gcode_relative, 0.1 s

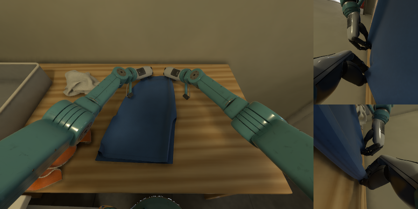R 745 -69 20, 67 2 -74, 34 88 33, 0, tips 13 37 124, 22 50 126, 2 49 125. L 750 53 21, 67 -4 -74, -31 89 -33, 1, tips 14 -33 125, 22 -49 125, 8 -49 126. Base. Head 0 53. Camera 161 0 528, 61 0 -79, 0 -100 0

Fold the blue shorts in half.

T1 G91 G1 X-0.2 Y0.6 Z4.4 A-0.4 B0.9 C0.5 S0.0
T2 G91 G1 X-1.4 Y0.3 Z4.8 A0.4 B0.8 C-0.4 S0.0
